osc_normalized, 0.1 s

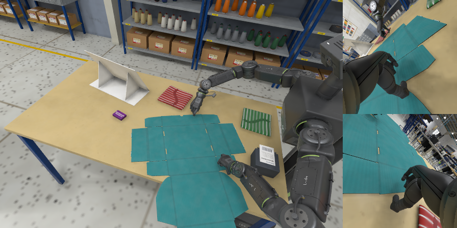R 559 -108 19, 1 9 -100, 14 99 9, 29, tips 13 11 91, 13 68 91, 5 37 63, -8 34 56, -18 33 50. L 310 205 18, 7 -9 -99, -62 78 -11, 28, tips 13 -11 90, 13 -68 91, 5 -36 63, -8 -34 56, -18 -33 50. Base. Camera 448 786 906, 21 -66 -72, -93 -37 7

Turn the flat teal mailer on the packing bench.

[-0.004, 0.005, -0.037, 0.000, 0.000, 0.000, 0.29, 0.000, 0.000, 0.000, 0.000, 0.000, 0.000, 0.000, 0.000, 0.000, 0.000, 0.000, 0.000, 0.000, 0.000, 0.000, 0.000, 0.000, -0.031, 0.000, 0.000, 0.000, 0.30, 0.000, 0.000, 0.000, 0.000, 0.000, 0.000, 0.000, 0.000, 0.000, 0.000, 0.000, 0.000, 0.000, 0.000, 0.000, 0.000, 0.000, 0.000]
